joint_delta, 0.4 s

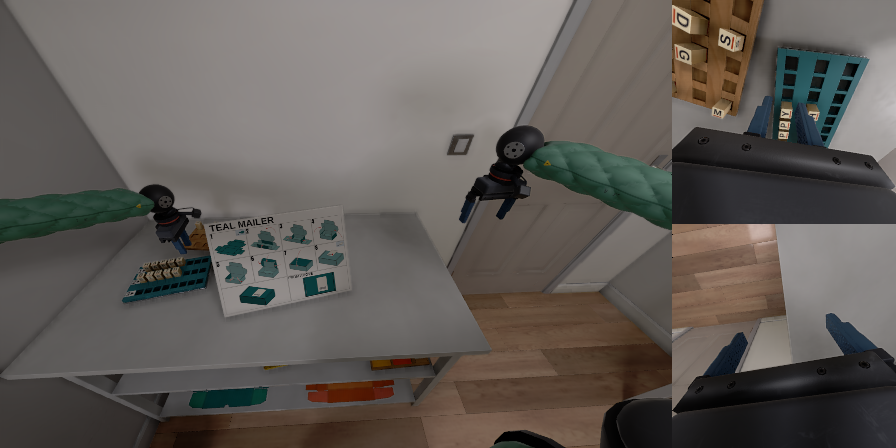R joints 58 82 -52 119 -90 98 -144, 601 -517 1082, 0 0 -100, 0 100 0, 110. L joints 97 57 -115 93 -88 70 -57, 805 447 896, 0 0 -100, -100 3 0, 33. Torso joints 709. Base. Camera 145 -13 1479, 77 -11 -63, -15 -99 0

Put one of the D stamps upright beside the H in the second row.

R501502501502502500501500 L479404520382536504376500 T498 B500500500
